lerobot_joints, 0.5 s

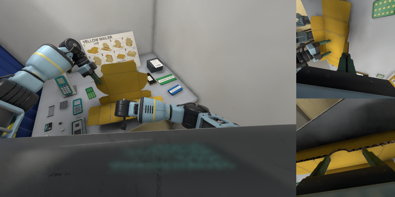R joints 59 -3 -84 84 27 -86 75, 410 110 868, 43 7 -90, -16 99 0, 99. L joints 82 34 -68 54 -83 98 119, 545 271 1017, -20 -37 -91, 96 11 -26, 2. Torso joints 519. Base. Camera 82 -4 1436, 61 -3 -79, -5 -100 0
{"right_j1.pos": 59.1, "right_j2.pos": -2.6, "right_j3.pos": -84.2, "right_j4.pos": 84.4, "right_j5.pos": 26.8, "right_j6.pos": -86.0, "right_j7.pos": 75.4, "right_grip.pos": 90, "left_j1.pos": 81.7, "left_j2.pos": 33.9, "left_j3.pos": -67.7, "left_j4.pos": 54.5, "left_j5.pos": -83.2, "left_j6.pos": 98.0, "left_j7.pos": 119.3, "left_grip.pos": 2, "t1.pos": 519.2, "forward.pos": 0.0, "left.pos": 0.0, "turn_left.pos": 0.0}

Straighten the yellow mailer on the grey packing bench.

{"right_j1.pos": 58.5, "right_j2.pos": -2.6, "right_j3.pos": -84.7, "right_j4.pos": 82.9, "right_j5.pos": 26.8, "right_j6.pos": -84.7, "right_j7.pos": 75.1, "right_grip.pos": 90, "left_j1.pos": 79.0, "left_j2.pos": 41.5, "left_j3.pos": -66.4, "left_j4.pos": 71.5, "left_j5.pos": -81.7, "left_j6.pos": 96.3, "left_j7.pos": 127.8, "left_grip.pos": 0, "t1.pos": 518.7, "forward.pos": 0.2, "left.pos": -0.1, "turn_left.pos": 0.0}
